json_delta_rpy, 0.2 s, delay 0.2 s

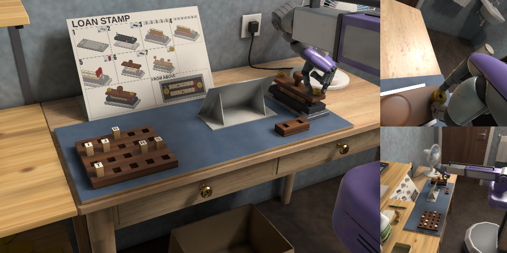R 631 -178 97, 0 0 -100, -65 -76 0, 5, tips 15 29 121, 15 64 122, 7 32 70, -8 29 65, -17 31 56. Base. Camera -188 558 566, 80 -33 -50, -38 -93 1

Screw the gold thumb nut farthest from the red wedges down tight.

{"arm": {"rotation": {"roll": 0.0, "pitch": -0.4, "yaw": 22.3}, "grip": 0.07, "ring": {"ring_x": 1.9, "ring_y": 0.0, "ring_z": 0.1}, "little": {"little_x": 1.7, "little_y": 0.0, "little_z": -0.1}}}
